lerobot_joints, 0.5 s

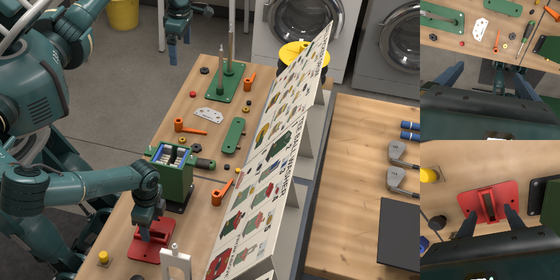R joints 107 32 -127 102 -80 60 59, 451 -155 53, 0 1 -100, -6 100 1, 60. L joints 145 63 -124 110 -63 98 -138, 380 313 299, 0 0 -100, 0 -100 0, 110. Torso joints 361. Base. Camera 823 -865 1137, -20 69 -69, 96 29 1
{"right_j1.pos": 107.1, "right_j2.pos": 32.2, "right_j3.pos": -126.8, "right_j4.pos": 101.9, "right_j5.pos": -79.6, "right_j6.pos": 60.4, "right_j7.pos": 58.7, "right_grip.pos": 55, "left_j1.pos": 144.7, "left_j2.pos": 63.0, "left_j3.pos": -123.7, "left_j4.pos": 110.3, "left_j5.pos": -63.2, "left_j6.pos": 98.0, "left_j7.pos": -137.9, "left_grip.pos": 100, "t1.pos": 361.0, "forward.pos": 0.0, "left.pos": 0.0, "turn_left.pos": 0.0}

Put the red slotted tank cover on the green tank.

{"right_j1.pos": 100.6, "right_j2.pos": 32.3, "right_j3.pos": -124.8, "right_j4.pos": 99.7, "right_j5.pos": -85.6, "right_j6.pos": 59.9, "right_j7.pos": 60.6, "right_grip.pos": 55, "left_j1.pos": 144.6, "left_j2.pos": 63.0, "left_j3.pos": -123.8, "left_j4.pos": 110.3, "left_j5.pos": -63.3, "left_j6.pos": 97.8, "left_j7.pos": -137.9, "left_grip.pos": 100, "t1.pos": 362.0, "forward.pos": 0.0, "left.pos": -0.1, "turn_left.pos": 0.0}
